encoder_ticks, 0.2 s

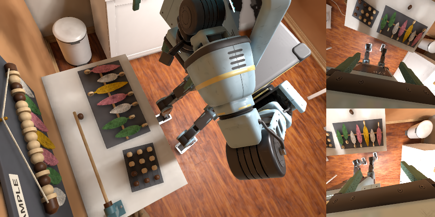R joints 32 122 32 122 -40 101 -136, 279 -331 417, 0 0 -100, 0 -100 0, 110. L joints 145 10 -71 101 -54 105 -79, 299 -12 420, 0 0 -100, 0 -100 0, 110. Torso joints 435. Base. Camera 592 181 919, -35 -20 -92, -81 55 19
2410,3440,2407,3437,1588,3199,506,110,3697,2157,1238,3196,1438,3239,1154,110,435,0,0,2048

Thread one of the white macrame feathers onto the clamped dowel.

2409,3444,2409,3438,1591,3197,508,110,3697,2160,1240,3200,1439,3239,1155,110,435,14,-25,2034
